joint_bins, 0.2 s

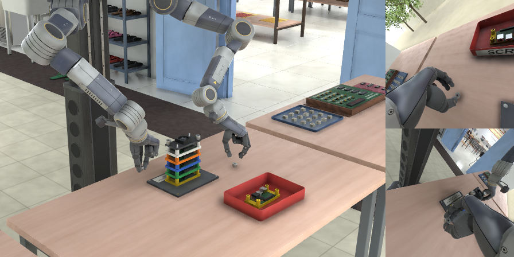R joints 45 83 -132 79 -41 52 67, 387 -191 918, 0 0 -100, -46 89 0, 9, tips 15 34 124, 24 58 125, 6 57 125, -10 43 56, -22 42 51. L joints 36 63 -131 89 23 -75 132, 442 205 853, 0 0 -100, -73 -68 0, 24, tips 15 -28 124, 24 -67 126, 6 -66 125, -10 -40 66, -22 -39 59. Torso joints 733. Base. Camera 1613 -1261 1686, -64 68 -37, 72 69 1

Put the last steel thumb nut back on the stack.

127 128 128 127 128 129 127 0 128 128 128 128 128 128 128 128 128 128 128 128 128 128 128 128 128 128 128 128 128 128 63 128 128 128 128 128 128 128 128 128 128 128 128 128 128 128 128 128 128 128
